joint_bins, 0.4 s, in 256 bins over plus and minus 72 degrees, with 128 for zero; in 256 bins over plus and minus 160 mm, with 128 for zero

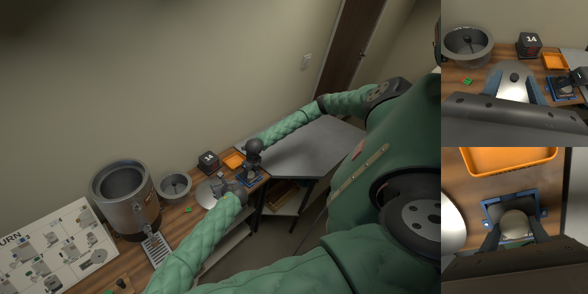R joints 27 58 -63 121 -132 81 83, 513 -285 38, 0 -1 -100, -41 -91 0, 58. L joints 66 37 -108 124 -4 -55 -97, 603 -52 163, 64 -52 -57, -63 -78 0, 50. Torso joints 857. Camera 323 519 970, 32 -67 -67, -90 -43 0

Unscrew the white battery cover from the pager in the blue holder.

139 131 115 128 131 122 43 111 128 128 128 128 128 128 128 116 128
